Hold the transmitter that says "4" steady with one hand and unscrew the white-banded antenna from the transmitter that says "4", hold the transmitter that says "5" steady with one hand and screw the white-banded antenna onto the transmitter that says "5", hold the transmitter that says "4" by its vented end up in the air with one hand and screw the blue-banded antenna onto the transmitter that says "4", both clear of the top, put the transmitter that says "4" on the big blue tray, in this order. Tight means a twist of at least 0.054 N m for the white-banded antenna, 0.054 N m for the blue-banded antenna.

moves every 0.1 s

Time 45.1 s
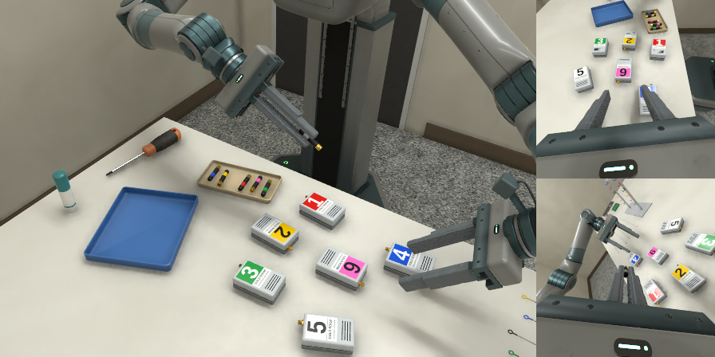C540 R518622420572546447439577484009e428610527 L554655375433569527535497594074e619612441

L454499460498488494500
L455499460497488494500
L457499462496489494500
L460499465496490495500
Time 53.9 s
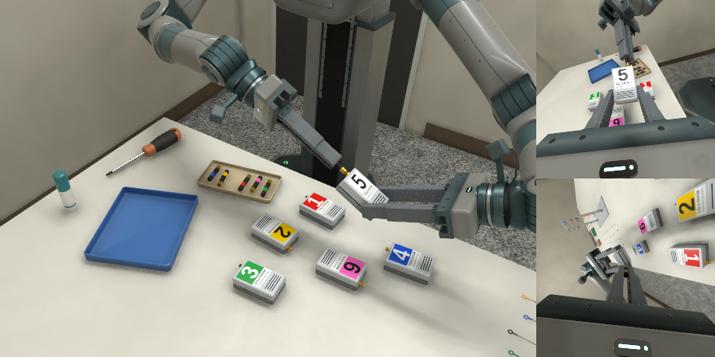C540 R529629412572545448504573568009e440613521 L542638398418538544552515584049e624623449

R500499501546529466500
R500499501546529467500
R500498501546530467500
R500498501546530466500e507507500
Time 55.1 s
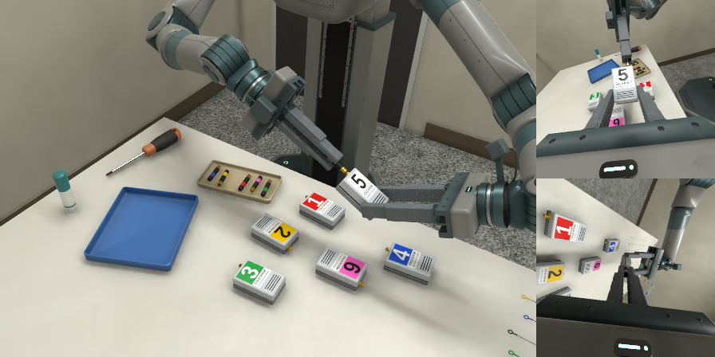C540 R528629412571545446549413493009e444619523 L542638398419538544553516584049e623623449

R499498502545530466500
R498499502545530466500
R499498502545530467500
R498498502546529466500
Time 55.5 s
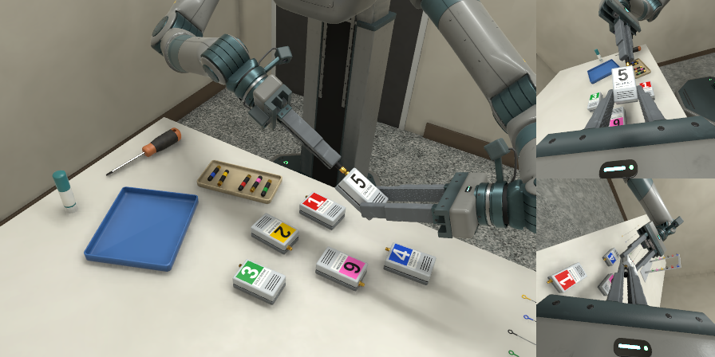C540 R528629412571546446492429430009e446622523 L541638398419538544553516584049e623623449

R499498502546529466500e513510499
R499499502544529467500
R499499502538525472500
R499498502529519479500
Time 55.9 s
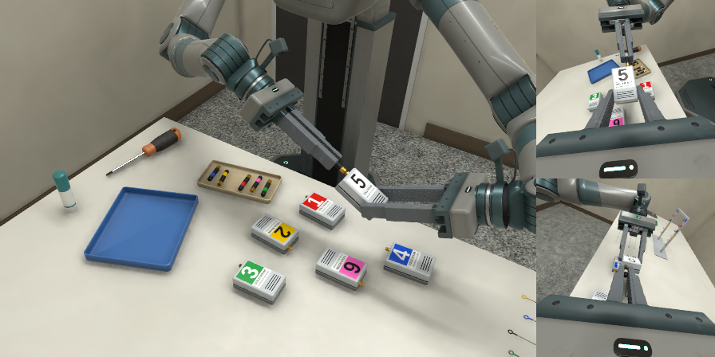C540 R528629412571546447448483416009e450626523 L541638398419538544553516584049e623623449

R499498502517511488500
hold
R499498502502502499500
hold
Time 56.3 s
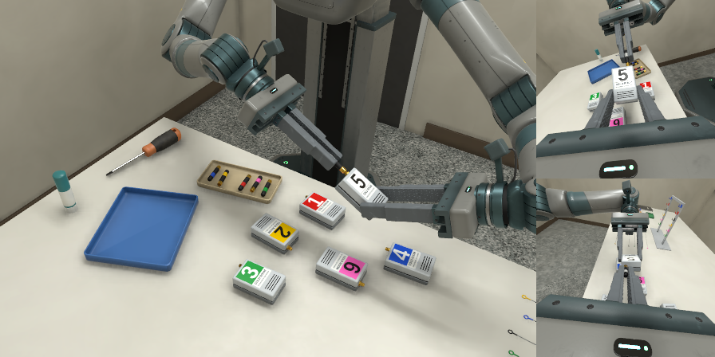C540 R528629412571546447442497419009e451626523 L541638398419538544552516584049e623623449

hold
R499498502492495506510
R499498502482489513500
R499498502470481522500
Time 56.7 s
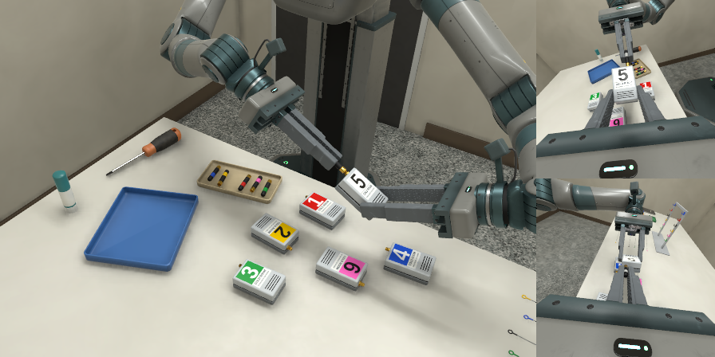C540 R528629412571546447446487417009e450626523 L541638398418538544552516584049e623624449

R499498502461475529500
R500498502456472533500
R500499502454471534500
R500499502454471534500
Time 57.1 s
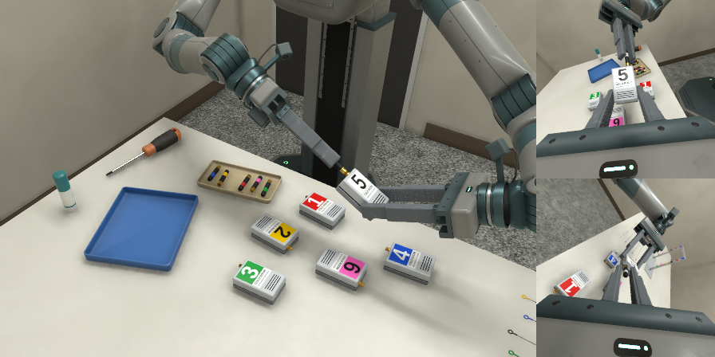C540 R528629412571546447496427431019e447623523 L542639398419538544552515584049e624623449

R500499502454471533500
R500498501454471533500
R501499501454471533500
R500499501454471534500
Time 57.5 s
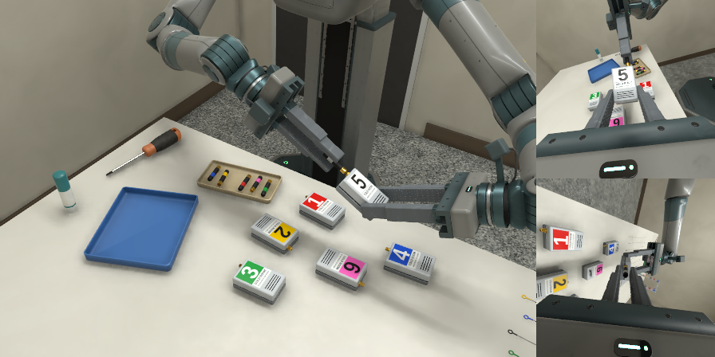C540 R528629412571545446547412488019e444620523 L542639398419538544552515584049e624623449

R500499502454471534500
R500498502454471534500
R501499502454470533500
R501498502455470533500
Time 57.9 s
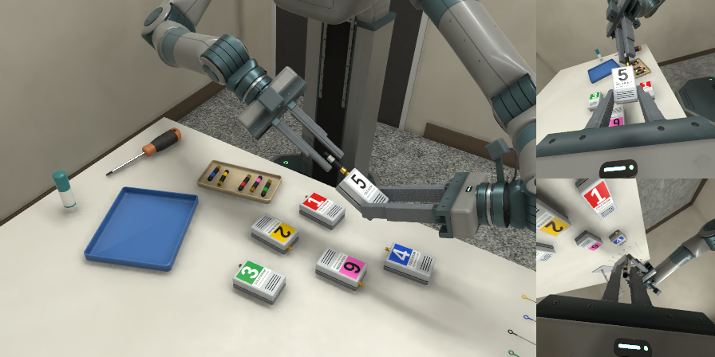C540 R529629412572545447570450551019e442617522 L542638398419538544552515584049e624623449

R500499501454471533500
R500498501454471534500
R500499502454471534500
R500498502454471534500
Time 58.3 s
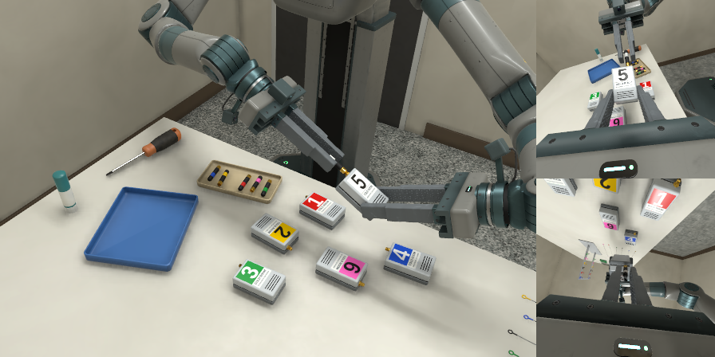C540 R529629412571546447551518584019e440615522 L542638398419538544552515584049e624623449

R500499502454471533500
R500499502454471533500
R500499502454471534500
R500499502454471534500
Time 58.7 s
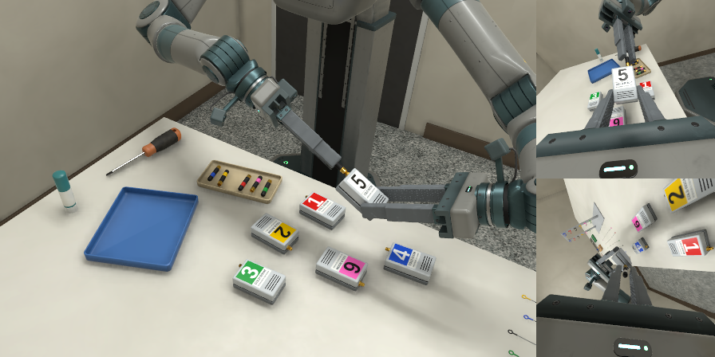C540 R529629412572545447509570571019e439613522 L542639398419538544552515584049e624623449

R500498502454471534500
R500499501455471533500
R500498501456472533500
R500499502462476528500
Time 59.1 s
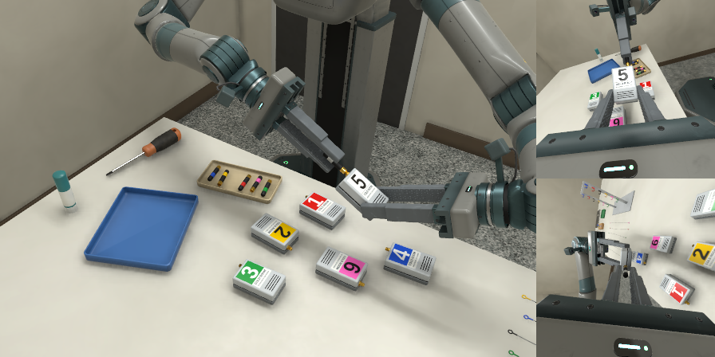C540 R529629412572545447457589518019e439612521 L542639398419538544552515584049e624623449

R500498502471482522500
R500499502483489513500
hold
R500499502
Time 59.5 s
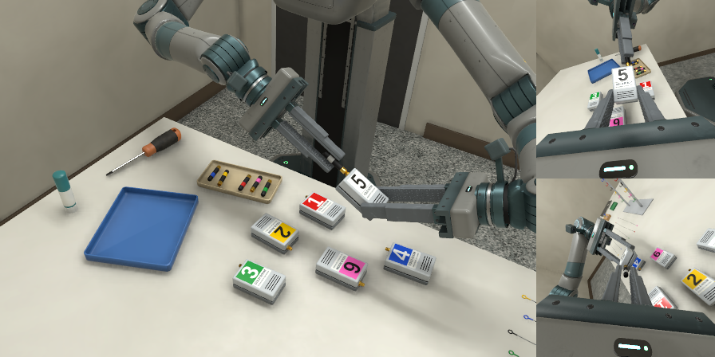C540 R529629412571546447440579487019e439611521 L542638398419538544552515584049e624623449

hold
R500498502500500500482
hold
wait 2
R500499502501501499500
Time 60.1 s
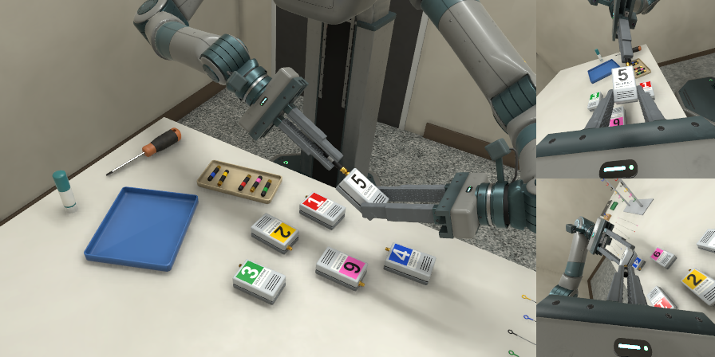C540 R529629412571546447440579487009e439611521 L542638398419538544552515584049e624623449

R500499502508505494500
R500499501516511487500
R500499501528518479500e506506500
R500499501538524472500
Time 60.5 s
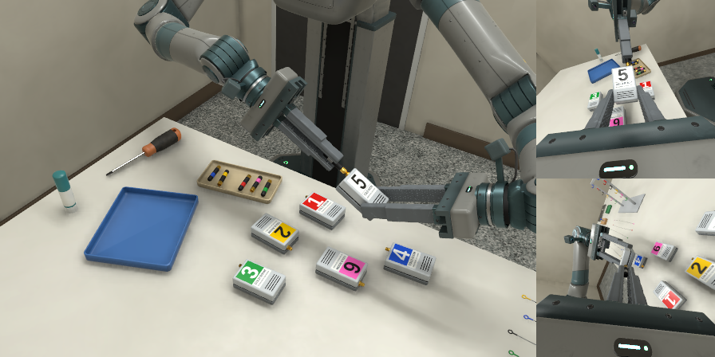C540 R529629412572545447447585502009e439612521 L542639398419538544552515584049e624623449

R500499502543528468500
R500499502545529467500
R500499502545529467500
R499499501546529467500
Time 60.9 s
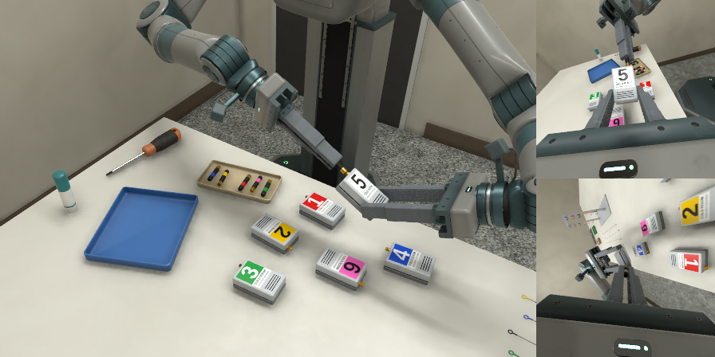C540 R529629412572545447499577564009e440613522 L542639398419538544552516584049e624623449

R500499501546529466500
R500499501546529466500
R500499502546529467500
R500498502546529467500
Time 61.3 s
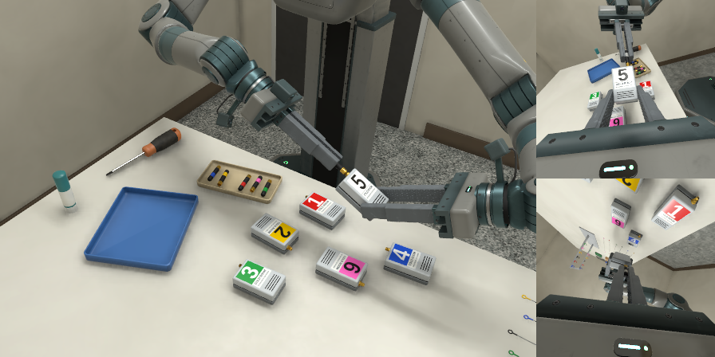C540 R529629412572545447544530585009e441615522 L542639398419539544552515584049e624623449

R500499502546529467500
R500499502546529467500e507507500
R500499502546529467500
R500499502546529467500
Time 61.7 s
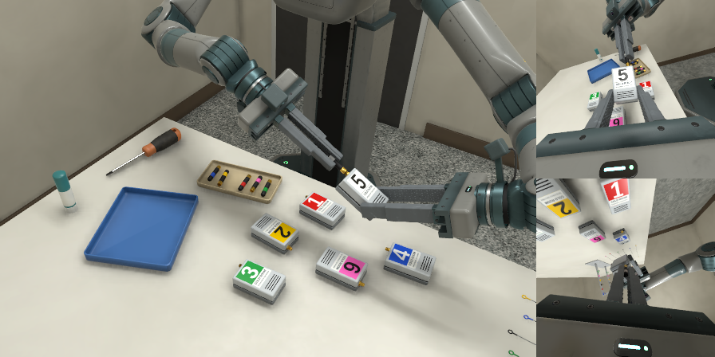C540 R529629412572545447570453554009e442617522 L542639398419538544553515584049e624623449

R500499502546529467500
R500499502546529467500
R500499502546529467500
R500499502546529467500
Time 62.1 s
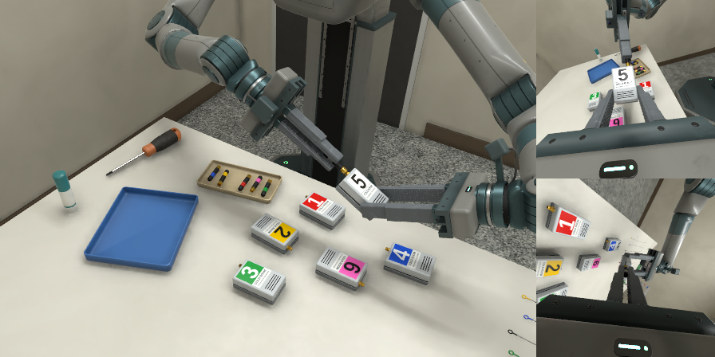C540 R529629412572545447549413492009e444619522 L542639398419538544553516584049e623623449

R500499502546529467500
R500499502546529467500e511509500
R500499502546529466500
R500499502545529466500
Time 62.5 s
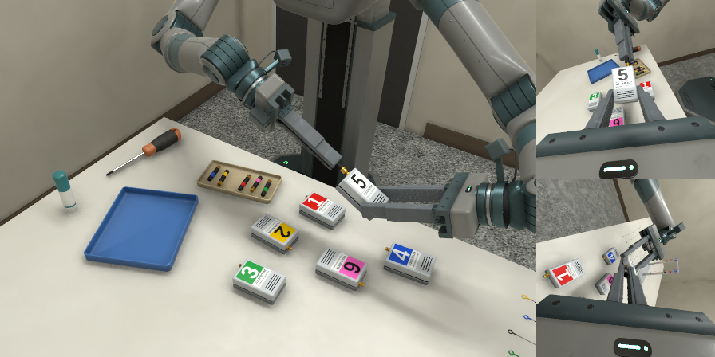C540 R529629412572545447499425434009e446622523 L542639398419538544553516584049e623623449

R500498502545529467500
R500498502544528468500
R500498501538524472500
R500499501529519478500
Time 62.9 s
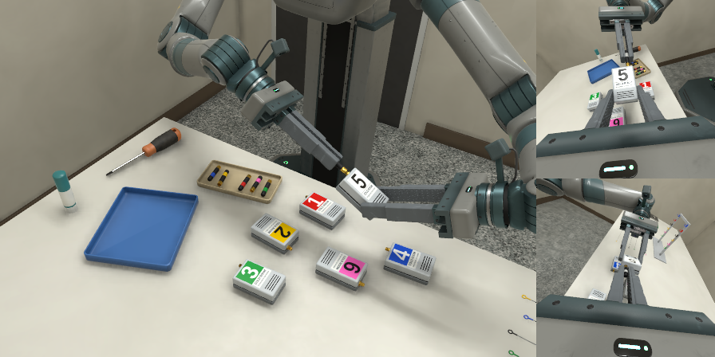C540 R529629412571545447451478416009e449625523 L542638398419538544553516584049e623623449

R500499501517511487500
hold
R500498502502501499500
hold
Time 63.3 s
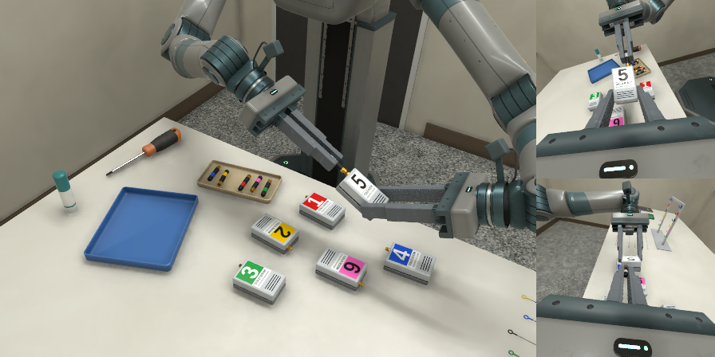C540 R529629412572545447442497419009e450626523 L542638398419538544552516584049e624623449

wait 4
R500498502
hold
hold
R500498502492495506510
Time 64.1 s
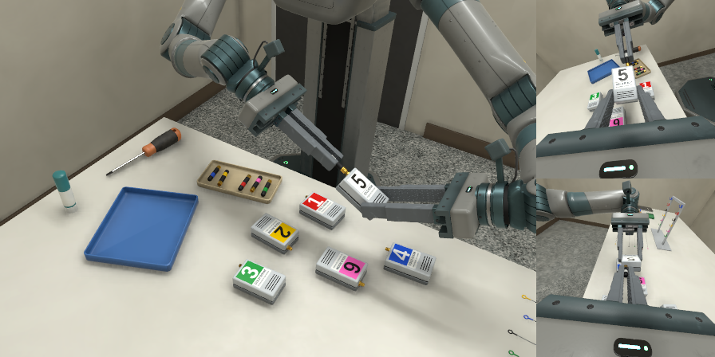C540 R529629412571546447442496419009e450626523 L542638398419538544552516584049e623623449

R500498502483489512500
R500498502470482521500
R500499501462476528500
R500499501456473532500
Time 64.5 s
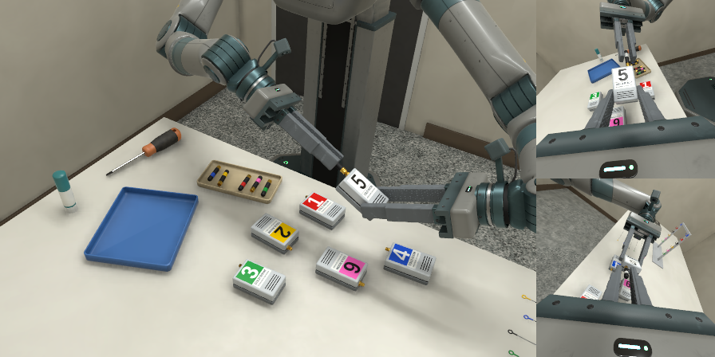C540 R529629412572545447463460416019e448624523 L542639398419538544552515584049e624623449

R499498501455472533500
R500499502454471533500
R500498502454471534500
R500499502454471534500
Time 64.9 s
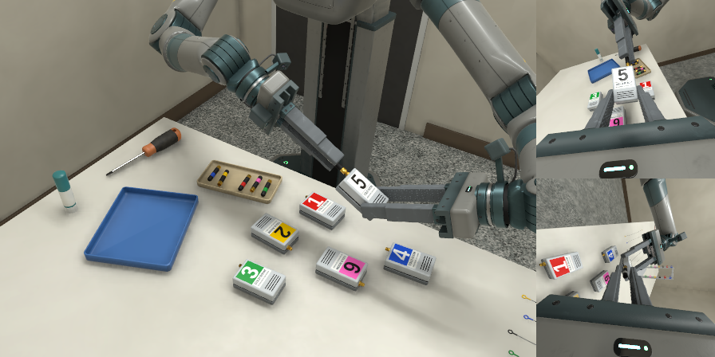C540 R529629412571545447523413456019e445621522 L542639398419538544552515584049e624623449

R500499502454471534500
R500499502454471533500
R499498502454471533500
R499499502454471533500
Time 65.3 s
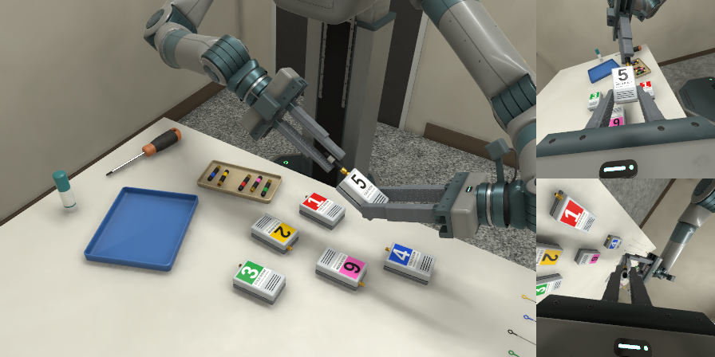C540 R529629412571545447563425521019e443618522 L542639398419538544552515584049e624623449

R500498502454471534500
R501499501454471534500
R500498501454471534500
R500499502454471533500
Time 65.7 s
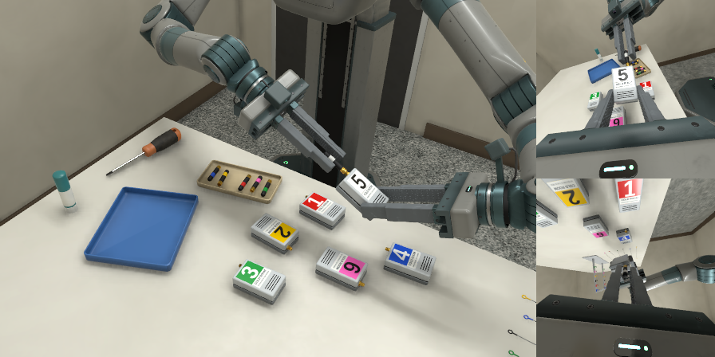C540 R529629412571545447566483573019e441615522 L542639398419538544552515584049e624623449

R500499502454471533500
R500498502454471534500
R500498502454471534500
R500498502455471534500
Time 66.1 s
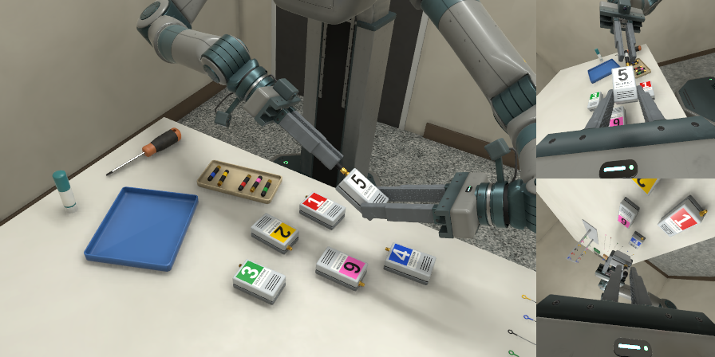C540 R529629412571545447535543583019e440614522 L542638398419538544552515584049e624623449

R500499502455471534500
R499499501454471534500
R499499502454471533500
R500499502454471533500
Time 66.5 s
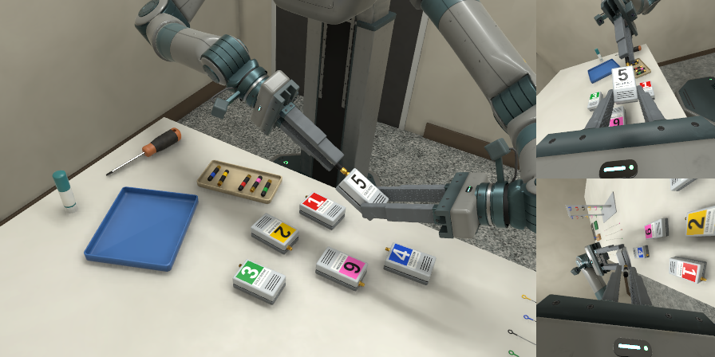C540 R529629412572545447475588541019e439612521 L542639398419538544552515584049e624623449

R500499502456472533500
R500498502462476528500
R500498501471481522500
R500498502483489513500
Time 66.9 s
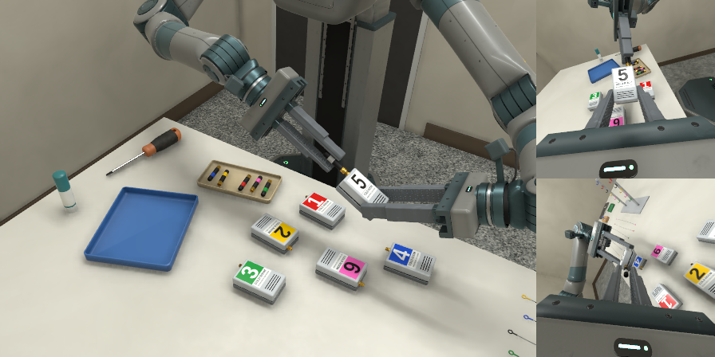C540 R529629412572546447442581491019e438611521 L542639398419538544552515584049e624623449

R500499502492495506500
R500499502
hold
hold
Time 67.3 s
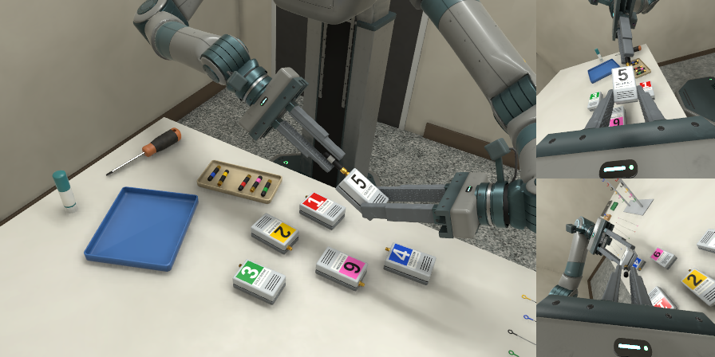C540 R529629412571546447440578486019e438611521 L542639398419538544552515584049e624623449

R500498502500500500482
hold
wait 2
R500499502501501499500
R500499502508505494500
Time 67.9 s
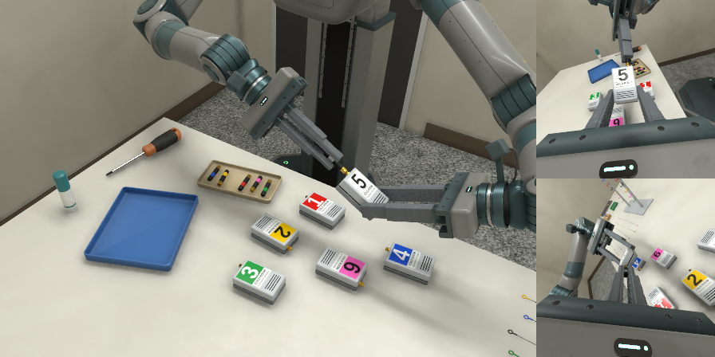C540 R529629412571546447440579486009e438611521 L542638398419538544552515584049e624623449

R500499501517511487500
R500499501529518479500e506505500
R500498502538524472500
R500499502543527468500
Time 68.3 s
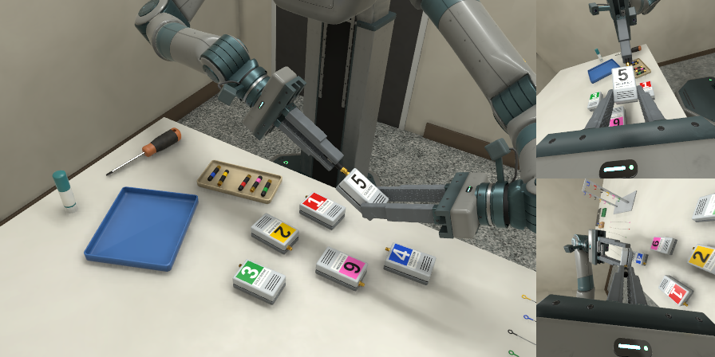C540 R529629412572546447455588515009e439612521 L542638398419538544552515584049e624623449

R500499502545529467500
R500499502545529467500
R500498502545529467500
R500499502546529466500
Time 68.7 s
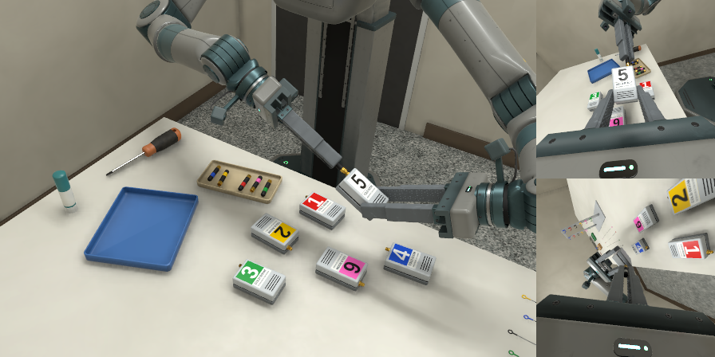C540 R529629412572546447512567574009e440613522 L542639398419538544552515584049e624623449

R500499501546529466500
R500499502546529466500
R500499502545529467500
R500498502545529467500
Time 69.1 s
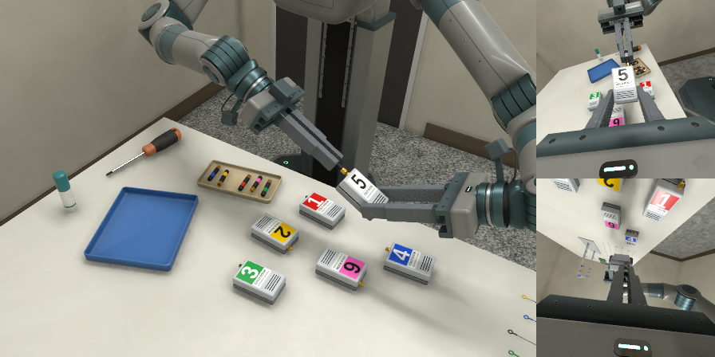C540 R529629412572545447554513583009e440615522 L542639398419539544552515584049e624623449

R500498502546529466500e508507499
R500499502546529466500
R501499502546529466500
R501499502545529466500
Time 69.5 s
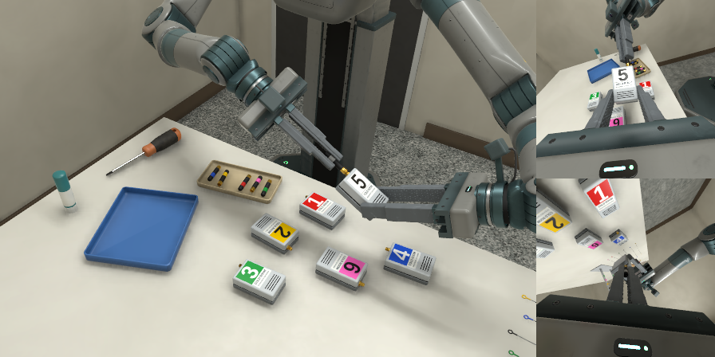C540 R529629412572545447568439540009e442617522 L542639398419539544553516584049e623623449

R501498502546529467500 L500498501
R500499502546529467500
R500499502546529466500
R500499502545529466500
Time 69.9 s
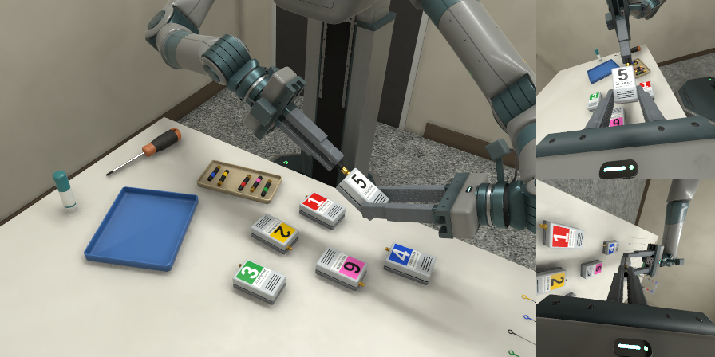C540 R529629412571546447538411475009e444619522 L542639398419538544553516583049e623623449

R500498502545529466500
R500498502546529466500
R500498502546529466500
R500499502546529466500e513510499
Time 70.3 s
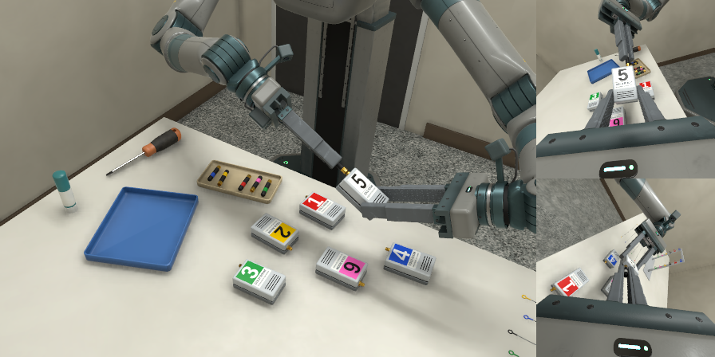C540 R529629412571545447485436425009e446622523 L542638398419538544553516583049e623623449

R500498502544528468500
R500498502537524472500
R500498502528518478500
R500498502517511487500
